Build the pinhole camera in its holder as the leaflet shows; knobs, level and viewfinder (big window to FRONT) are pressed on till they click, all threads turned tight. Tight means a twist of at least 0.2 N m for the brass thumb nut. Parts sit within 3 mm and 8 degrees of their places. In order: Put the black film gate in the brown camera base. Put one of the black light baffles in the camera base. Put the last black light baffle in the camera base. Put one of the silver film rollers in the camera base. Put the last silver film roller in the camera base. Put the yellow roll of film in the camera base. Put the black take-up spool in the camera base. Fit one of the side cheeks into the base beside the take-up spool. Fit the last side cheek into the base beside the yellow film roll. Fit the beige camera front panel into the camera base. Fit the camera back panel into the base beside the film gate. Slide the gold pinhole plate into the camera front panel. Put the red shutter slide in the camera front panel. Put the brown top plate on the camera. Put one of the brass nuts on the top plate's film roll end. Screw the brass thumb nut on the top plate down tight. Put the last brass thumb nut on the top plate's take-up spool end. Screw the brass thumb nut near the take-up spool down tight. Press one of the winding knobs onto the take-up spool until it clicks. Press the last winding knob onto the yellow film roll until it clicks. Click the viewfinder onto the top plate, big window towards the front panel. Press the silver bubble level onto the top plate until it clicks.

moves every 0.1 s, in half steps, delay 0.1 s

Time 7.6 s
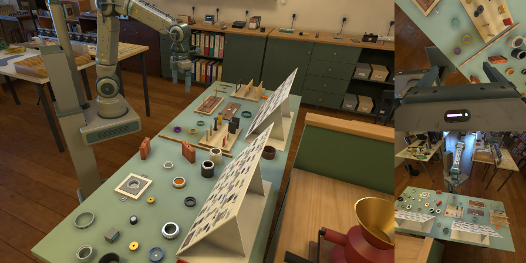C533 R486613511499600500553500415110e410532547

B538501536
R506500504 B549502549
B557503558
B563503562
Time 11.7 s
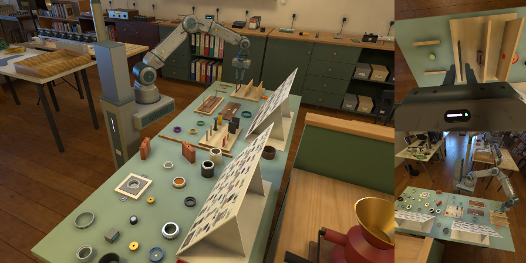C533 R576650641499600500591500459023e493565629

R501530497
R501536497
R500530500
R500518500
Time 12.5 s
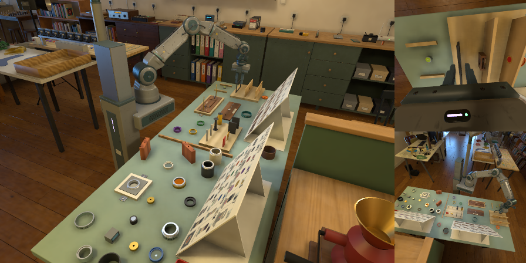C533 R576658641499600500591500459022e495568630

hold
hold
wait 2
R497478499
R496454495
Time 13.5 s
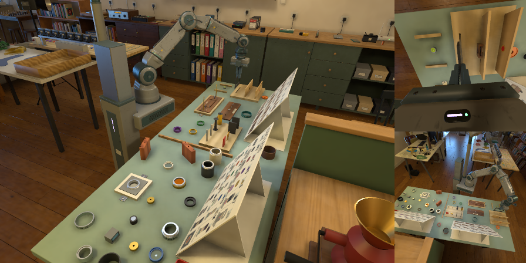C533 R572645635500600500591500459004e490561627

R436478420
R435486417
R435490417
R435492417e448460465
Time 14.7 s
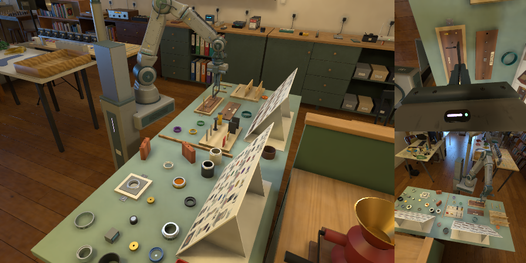C533 R532642586500600500591500459004e460536602

R488558483
R496546495
R500526500
hold
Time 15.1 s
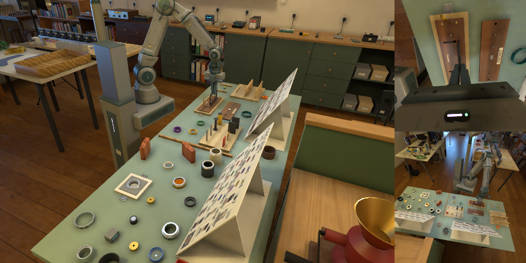C533 R529653583499600500591501459004e464537602

R500500500
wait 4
R501502502
R501504504
R499506504
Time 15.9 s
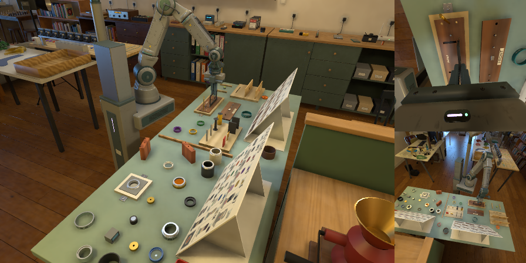C533 R529653583499600500591500459004e465538602

R499510503
R500510500
R499510498
R500508500
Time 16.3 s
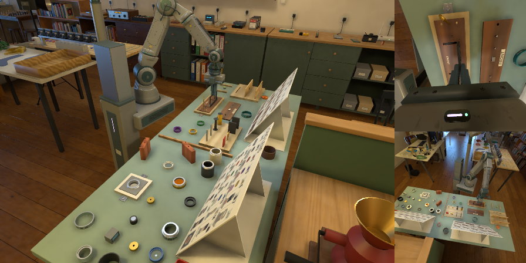C533 R529655583499600500591500459004e466538603

R500506500
R500504500
hold
hold
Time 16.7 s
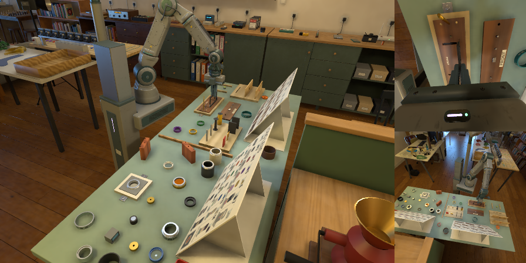C533 R529656583499600500591501459004e467539603

R500502500500502500511
hold
hold
hold
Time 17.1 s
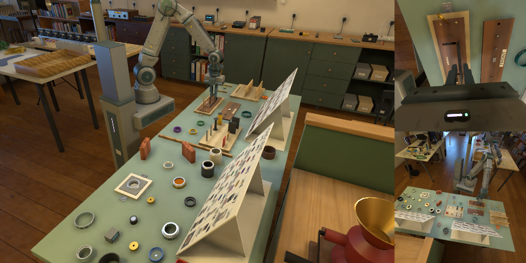C533 R529656583500600500591500458015e467539603

hold
hold
hold
R499478498
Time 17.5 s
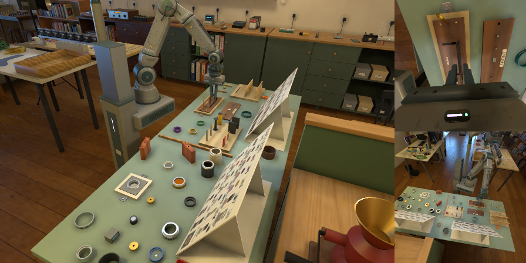C533 R529656583500600500591500458015e467539603

R501456496500502500500
R509450476500514500500
R518462455500530500500
R528478429500548500500
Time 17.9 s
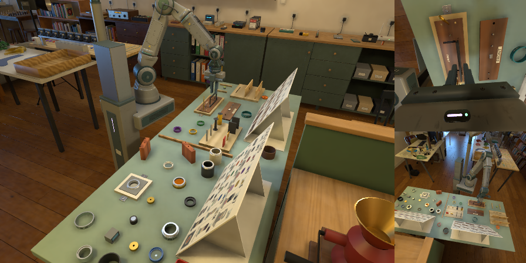C533 R530649582500600500589500455015e464537601

R532490410500560500500
R535498401500566500500e561526498
R537500400500568500503
R538500402500568500500
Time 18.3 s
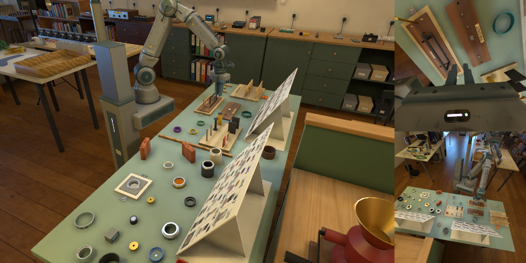C533 R536646564500600500565500424015e471540600

R537498400500566500500
R537500400499566498500
R537500400499566498500
R535498401500566500500
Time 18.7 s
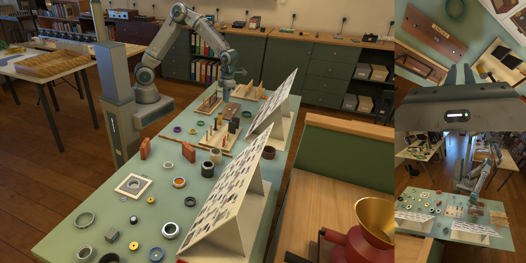C533 R544646544500600500522500402018e485548596

R536500403500566500503
R534504410500562500500
R529508420499554498500
R520518447499536498500
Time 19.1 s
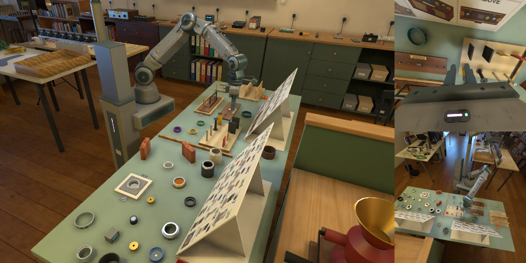C533 R551646524499600500475500403021e498559587

R510524473499518498500
R504518492500506500500
hold
hold
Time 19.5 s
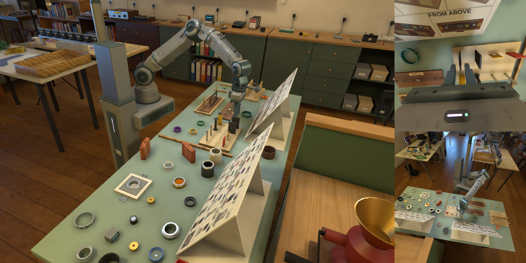C533 R554650517500600500458500409021e503565583

R500498500
hold
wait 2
R501518502e508510506
R501536502
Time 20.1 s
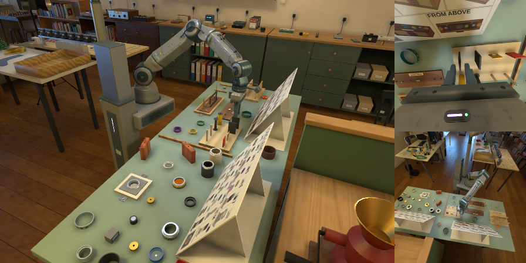C533 R554650517500600500459500409021e503565582

R501544502
R498538501
R498524501
hold
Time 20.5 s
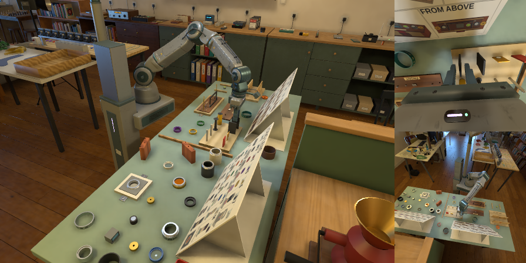C533 R554658517500600500459500409021e505568583

hold
R500498500500500500479
hold
hold
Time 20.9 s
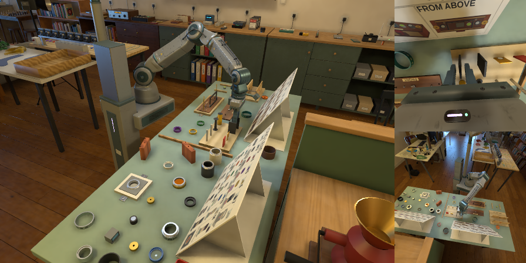C533 R554659517500600500459500409017e505568583

hold
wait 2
R500476500
R498448505
R491426524
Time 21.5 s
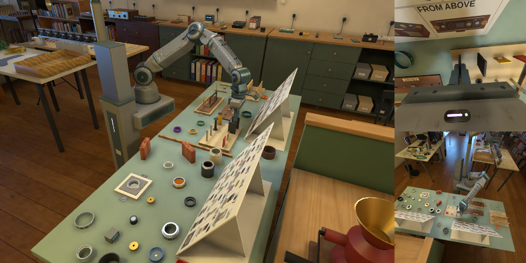C533 R554658517500600500459500409004e505568583

R485422548
R478432571
R471446588e447448567
R468462598e444452570
